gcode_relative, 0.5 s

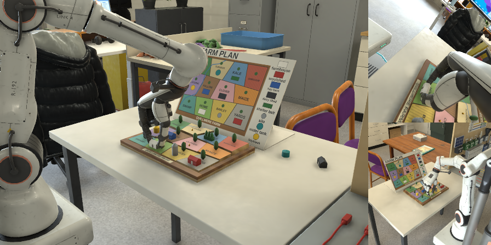R 448 -56 847, -1 -1 -100, 0 100 -1, 16, tips 22 39 177, 22 90 178, 9 64 89, -14 61 80, -31 60 73. Base. Camera -195 -837 1284, 66 67 -35, 71 -70 -1

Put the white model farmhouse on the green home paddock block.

G91 G1 X0.6 Y0.0 Z1.5 A0.0 B0.0 C0.0 S27.0
M100 (thumb) -1.3 -11.2 1.2
M100 (index) -0.9 15.5 1.3
M100 (middle) 0.0 -3.1 5.0
M100 (ring) 0.1 -1.6 5.7
M100 (little) -0.4 -1.9 3.1
